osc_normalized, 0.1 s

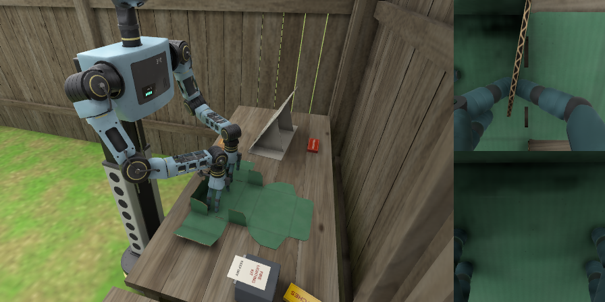R 361 -4 14, 0 0 -100, -3 100 0, 112, tips 19 -66 131, 19 67 131, -19 67 131, -19 -67 131. L 357 149 38, 0 0 -100, -2 100 0, 0, tips 19 -6 125, 19 -20 130, -19 -46 131, -19 46 131. Base. Camera 715 -742 808, -32 76 -56, 92 39 -1

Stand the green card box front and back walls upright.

[0.000, 0.000, 0.000, 0.000, 0.000, 0.000, -0.82, 0.000, 0.000, 0.000, 0.000, 0.000, 0.000, 0.000, 0.000, 0.000, 0.000, 0.000, 0.000, 0.001, 0.000, 0.003, 0.000, 0.000, 0.000, 1.00, 0.000, 0.010, 0.006, 0.000, -0.016, 0.006, 0.000, 0.000, 0.000, 0.000, 0.000, 0.000, 0.000, 0.000, 0.000]
